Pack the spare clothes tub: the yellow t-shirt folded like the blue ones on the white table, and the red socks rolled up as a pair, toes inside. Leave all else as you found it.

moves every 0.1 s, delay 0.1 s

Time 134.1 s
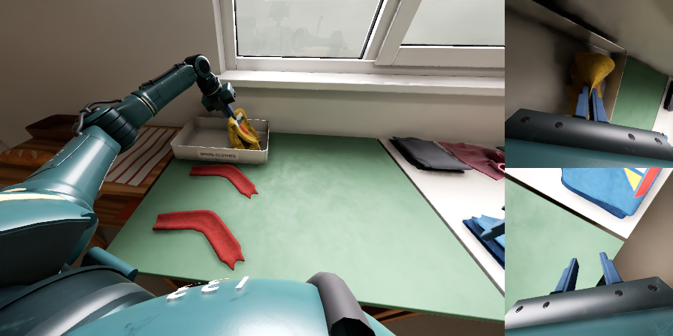C542 R615585283507600505555500417040e630547210 L478580408542587526591459490004e421549329 E522542

L481515502499500496500e487505494
L482516502500500496500
L483516502500500496500
L485516502499500497500
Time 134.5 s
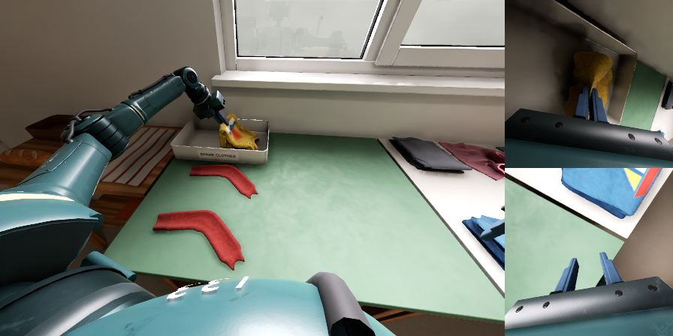C542 R615586283507600505555500417040e630547210 L469588409548584526587453490004e415553326 E522542

L487515501499500497500
L487515501500499497500
L488516501500499498500
L490515501500500498500
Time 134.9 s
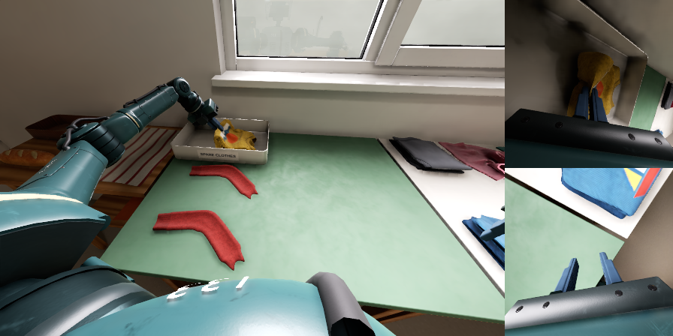C542 R615586283507600505555500417040e630547210 L464594409551582525586449491004e413556325 E522542

L491514501500500498500
L491513501500500498500
L493512501500500498500
L494511501500500498500
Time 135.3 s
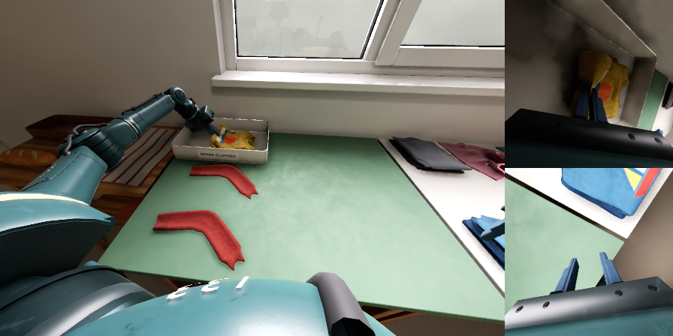C542 R615586283507600505555500417040e630547210 L461600410554581525584447491004e411559323 E522542

L495510500
L497506500
hold
hold
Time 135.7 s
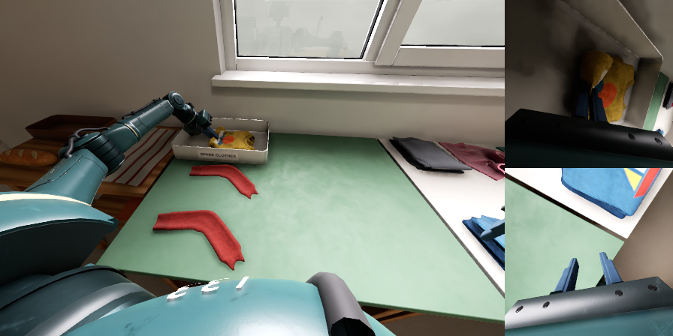C542 R615586283507600505555500417040e630547210 L459603410554580525584446491004e411561323 E522542

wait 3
L498502500499500497500
L496503500499500494500
L495504501499500493500
L495503501499500493500
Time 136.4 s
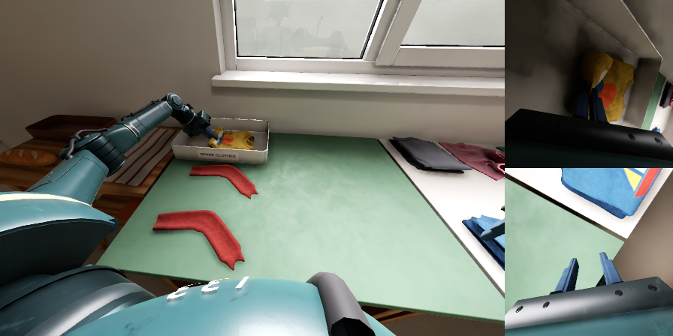C542 R615586283507600505555500417040e630547210 L458604410559577524581441491004e411562323 E522542

L496502500499500493500
L497502500499499494500
L498501500500499495500
L499501500500500496510
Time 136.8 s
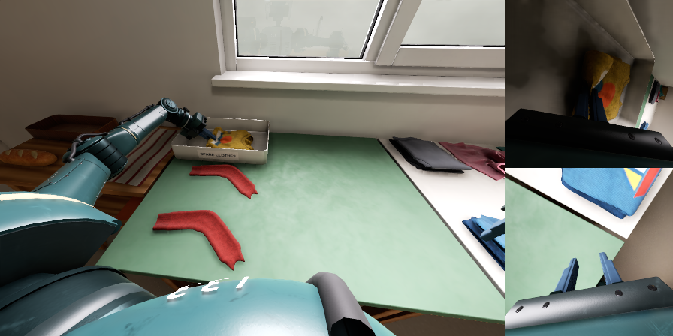C542 R615586283507600505555500417040e630547210 L456605410566572524575434492004e411564322 E522542

L499500500500500497504
L500499500499500499504
hold
L500499500500500500509
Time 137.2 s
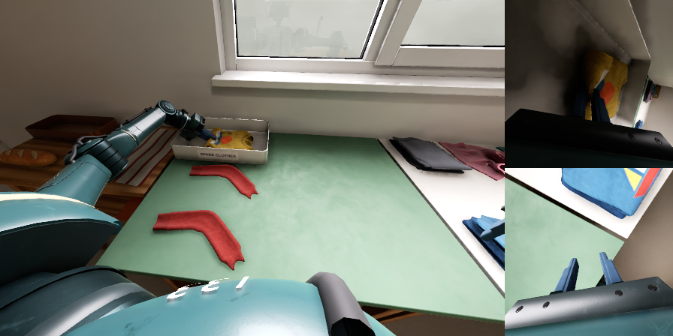C542 R615586283507600505555500417040e630547210 L456605410568570523572432493014e412564322 E522542

L499499500
L499498501500500500505
L499498501
L499498500
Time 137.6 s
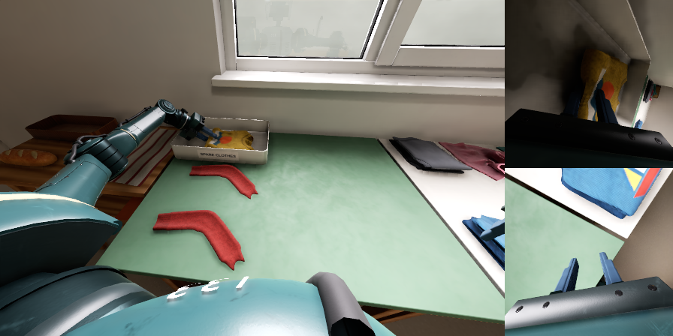C542 R615586283507600505555500417040e630547210 L456604410568569523572431493028e412564323 E522542

L498497499
L496496499500500500503
L494494498
L492492497
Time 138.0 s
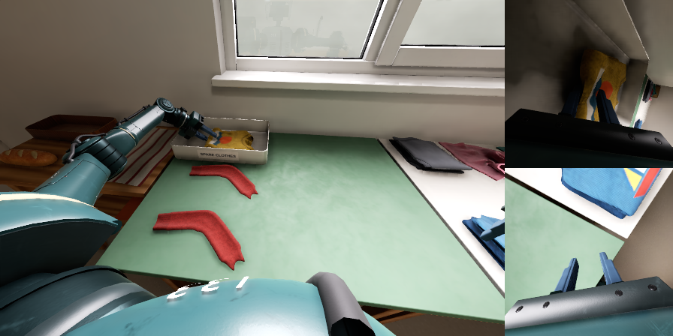C542 R615586283507600505555500417040e630547210 L455603410568570523573432493031e411563322 E522542

L491491496
L490490496
L491489496500500501500
L492488496501500502503
